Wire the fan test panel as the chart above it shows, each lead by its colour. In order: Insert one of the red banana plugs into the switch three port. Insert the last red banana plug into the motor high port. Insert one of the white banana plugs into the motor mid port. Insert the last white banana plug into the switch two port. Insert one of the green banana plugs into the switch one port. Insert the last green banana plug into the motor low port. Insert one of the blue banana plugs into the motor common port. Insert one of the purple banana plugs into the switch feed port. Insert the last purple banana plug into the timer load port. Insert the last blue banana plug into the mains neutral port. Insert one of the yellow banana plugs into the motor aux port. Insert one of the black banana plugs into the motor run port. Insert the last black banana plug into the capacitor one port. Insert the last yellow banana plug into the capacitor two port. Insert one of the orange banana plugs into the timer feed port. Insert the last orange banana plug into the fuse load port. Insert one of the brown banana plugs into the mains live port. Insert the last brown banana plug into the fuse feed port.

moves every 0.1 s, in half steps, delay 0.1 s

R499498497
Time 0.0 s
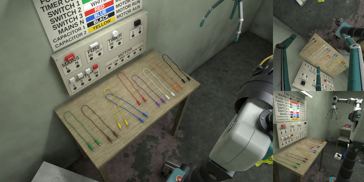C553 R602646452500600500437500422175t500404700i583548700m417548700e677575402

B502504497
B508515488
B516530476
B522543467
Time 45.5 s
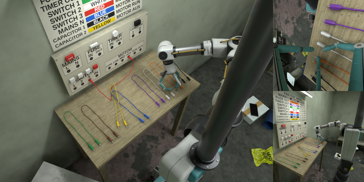C553 R562758440529586459459550576032t500478668i520511668m481511667e619663434

hold
R495498495498496502500
hold
R498498498
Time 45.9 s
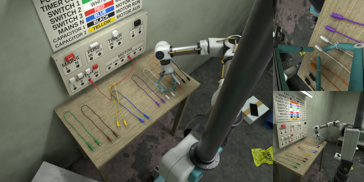C553 R560758439529586457453551572032t500478668i520511668m481511667e618663434

hold
hold
R505510487t500503500i497499500m502499500e504502499
R511522478t500505500i495497500m504497500e511504496
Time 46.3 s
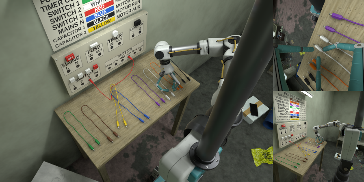C553 R560758439529586457452552571031t500479668i519511668m481511667e617663434

R513532474t500505500e511508496
R513532478t500505500i496497500m504498500e511510496
R509528486t500505500i495497500m504498500e504508499
R504520491t500505500m504498500
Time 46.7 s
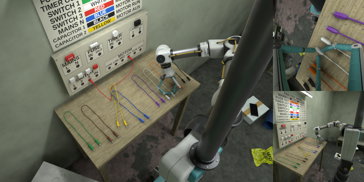C553 R562764436529586457452552571017t500486668i513507668m486508667e619664434

R501512496t500505500i495498500m504498500
R501506496t500505500i495498500m504498500
R503506496500500500500t500501500m500501500
Rt500503498i497499498m503498498
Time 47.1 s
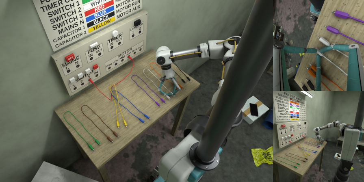C553 R562764436529586458452551571012t500488668i510505668m488506668e619664434

R503508496500500500500t500505497i494498496m506497497
R503506496
hold
Rt500504499i494498497m506497497
R503498496t500504499i493497497m507497497
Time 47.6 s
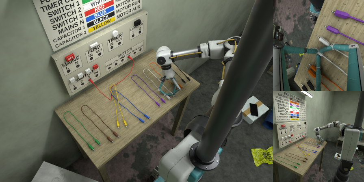C553 R562765436528586458452551571009t500490665i511505667m489506667e619664434

R503492496t500505499i492497496m508496496
R503480496
R501470496t500504498i490496494m509496495
R501460496t500504498i489496494m510495494
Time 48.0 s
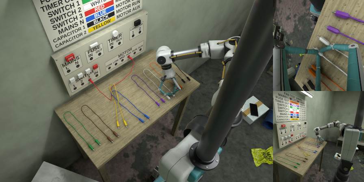C553 R562764436529586457452551571007t500494664i511504668m489505667e619664434

R498458498t500504498i488496493m511495494
R498466498
hold
hold
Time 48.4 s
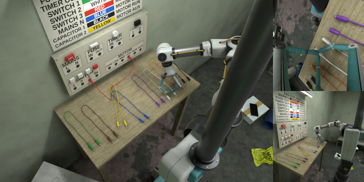C553 R562758436529586458452551571005t500496663i510504668m488504667e621663433

hold
hold
R496476499497488505500
R492454500491474513500
R480436506483450525500
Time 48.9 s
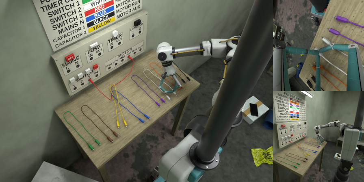C553 R562756436529586458450551569005t500496663i510504668m488504667e621662433

R472432509476426536500e485482505
R462436515470408545500e474480509
R456442516467398550500
R454450517469394553500
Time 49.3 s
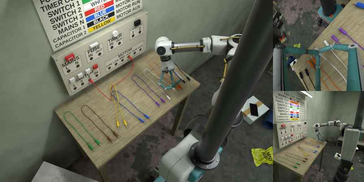C553 R558747438529586458419545538005t500496663i510504668m488504667e618659434

R454458517472392556500
R451462519478390557500
R451464519486390558500e493498503
R449466518494390558500e500498500
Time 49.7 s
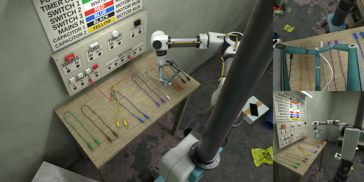C553 R550740441526588461404520480005t500496663i510504668m488504667e615659435

R449468518501388557500e511496496
R447470518507386555500e513496495
R447472518512386551500
R445476519519386547500
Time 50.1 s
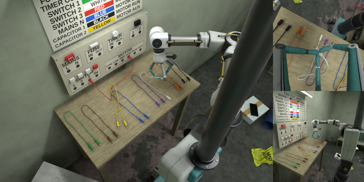C553 R542736446518595475430494428005t500496663i510504668m488504667e616658434

R443480521524386544500
R440482523531384539500
R438482524540384535500e526510491
R436484526547386530500e524510491
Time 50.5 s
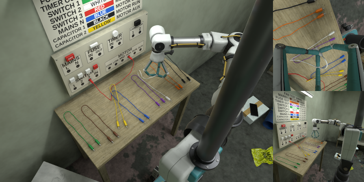C553 R532734451504600494486495401005t500496663i510504668m488504667e619659434

R431486529556390526500e524512491
R424490533565396519500e518518493
R414496540574404517500e517528495
R402504549582428521500e502536500
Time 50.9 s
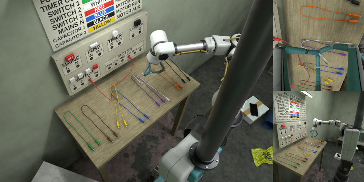C553 R520732458487597522542525413005t500496663i510504668m488504667e621661433

R390512561586452528500
R379520571581472535500
R374530578570486537500
R389534573549492530500
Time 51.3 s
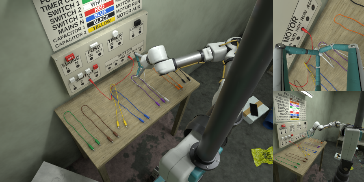C553 R502733471465577554556563446005t500496663i510504668m488504667e616669435

R412532564
R444524546
R468512526
hold
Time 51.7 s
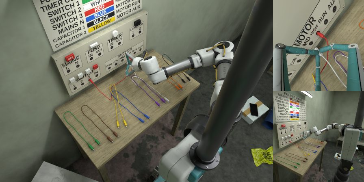C553 R488737481457563564550576458005t500496663i510504668m488504667e608674437

R495500503
hold
hold
hold
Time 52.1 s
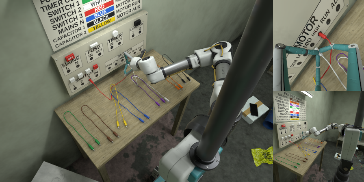C553 R487737482456563565549577459005t500496663i510504668m488504667e608675437

hold
R491500506500498500500
R483504515500494500500e489492504
R480506518e489494504
R483504515e489496504
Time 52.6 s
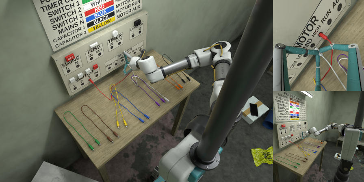C553 R485738484455563564550577460005t500496663i510504668m488504667e606674438

R488500508
hold
R496498501
R500498502
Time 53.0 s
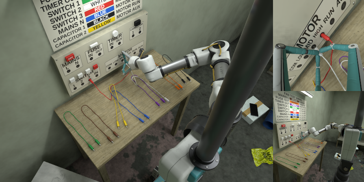C553 R483739485455563563550577460005t500496663i510504668m488504668e605674438

R500496502502500502500
R498494500507498506500
R498494500516496513500
R498494500526494522500
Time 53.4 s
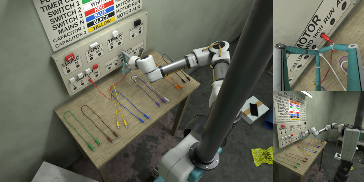C553 R483738486453560565548579462005t500496663i510505668m488504668e606675438

R500494500531494527500i489495494m512495494
R500496500531494527500
R500496500524494521500
Ri489494494
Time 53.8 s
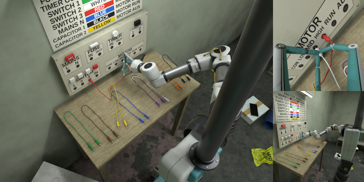C553 R483737486445543571538589476005t500496663i510505668m488504668e610682436

hold
R498494500
Rt500503500
R498494500
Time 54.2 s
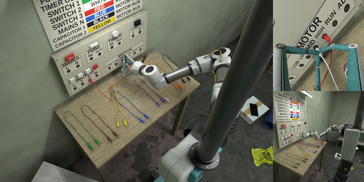C553 R483737486443539572536591479005t500496663i510504668m488504668e611683436

Rt500504498i486494492m514495492
R498490500t500505497i484492491m516493491
R498488500t500506497
R496488501m517493490
R493490505i484492490
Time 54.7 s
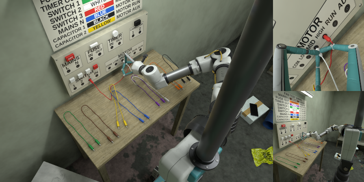C553 R483737486442539572536591479005t500498663i510505668m488504668e611683436

R490492508i484491490
R489492512
R489492514
R489492516
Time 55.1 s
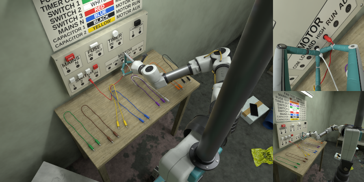C553 R482737487443539572536591479004t500499662i510506668m488505668e610683436

R487492514
R487492512
R487494512
R487496512
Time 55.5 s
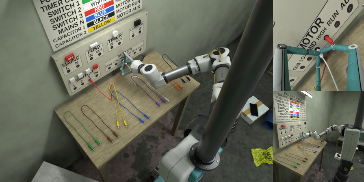C553 R481736488443539572536591479004t500499661i509507668m488505669e609683436

R489494512
R491494513
hold
R492494511
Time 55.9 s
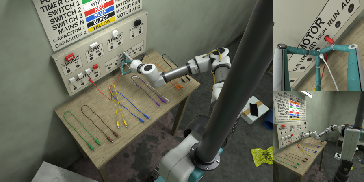C553 R480736489443539572536591479004t500499661i509507668m488505669e609683436

hold
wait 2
R497494504t500502500i487491491m516493490
R502494498504500501500t500495503i494495495m509497494
R510496492513498509500t500487506i502500499m501502498
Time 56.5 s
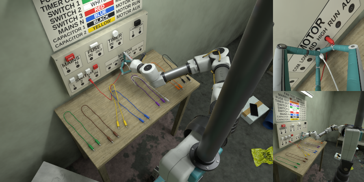C553 R480736489443539572535591479004t500498662i509506667m487504669e609683436

R515496485521496517500t500485506i505502500m498504499
R521502476530494524500i506502501m498505499
R522506472533494529500
R517510475535494530500i504500501
